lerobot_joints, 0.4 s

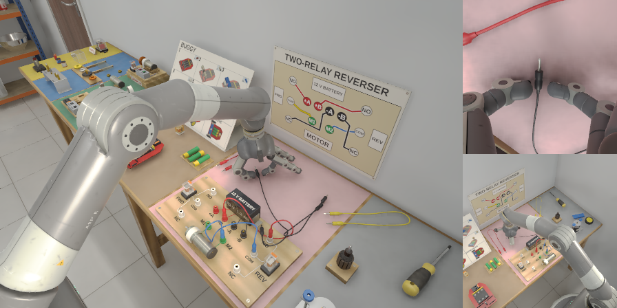R joints -5 46 0 72 -23 68 24, 751 45 855, 9 -6 -99, 82 -57 10, 18, tips 0 -22 157, 30 123 158, 0 20 160, -30 124 157. Torso joints 650. Base. Camera 212 -388 1553, 52 54 -66, 70 -72 -3
{"j1.pos": -5.2, "j2.pos": 45.6, "j3.pos": 0.0, "j4.pos": 72.1, "j5.pos": -23.0, "j6.pos": 67.7, "j7.pos": 23.7, "grip.pos": 12, "thumb_x.pos": 0.0, "thumb_y.pos": -21.7, "thumb_z.pos": 157.0, "index_x.pos": 30.3, "index_y.pos": 123.3, "index_z.pos": 158.3, "middle_x.pos": 0.0, "middle_y.pos": 20.0, "middle_z.pos": 159.9, "ring_x.pos": -30.3, "ring_y.pos": 124.2, "ring_z.pos": 157.5, "t1.pos": 649.8, "forward.pos": 0.0, "left.pos": 0.0, "turn_left.pos": 0.0}

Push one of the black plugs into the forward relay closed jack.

{"j1.pos": -5.2, "j2.pos": 45.8, "j3.pos": 0.0, "j4.pos": 72.1, "j5.pos": -23.0, "j6.pos": 67.5, "j7.pos": 23.8, "grip.pos": 6, "thumb_x.pos": 0.0, "thumb_y.pos": -17.7, "thumb_z.pos": 157.9, "index_x.pos": 30.3, "index_y.pos": 125.2, "index_z.pos": 156.7, "middle_x.pos": 0.0, "middle_y.pos": 14.1, "middle_z.pos": 159.9, "ring_x.pos": -30.3, "ring_y.pos": 124.6, "ring_z.pos": 157.5, "t1.pos": 649.6, "forward.pos": 0.1, "left.pos": 0.0, "turn_left.pos": 0.0}
